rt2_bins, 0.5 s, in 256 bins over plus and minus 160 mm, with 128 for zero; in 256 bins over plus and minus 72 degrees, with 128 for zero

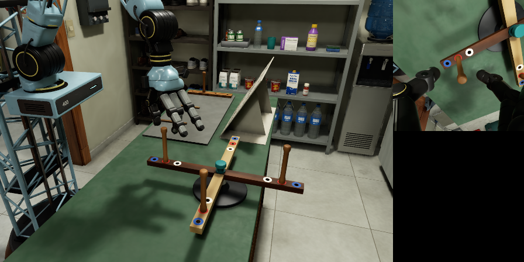R 619 -196 202, 4 -7 -100, 81 -58 8, 67, tips 0 -46 176, 30 124 157, 0 44 178, -30 125 157. Base. Camera 883 -958 574, -19 87 -45, 98 21 0

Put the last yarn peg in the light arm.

0 124 212 145 128 128 128 137 128 128 128 128 129 127 128 129 128 128 128 128 128 128 128
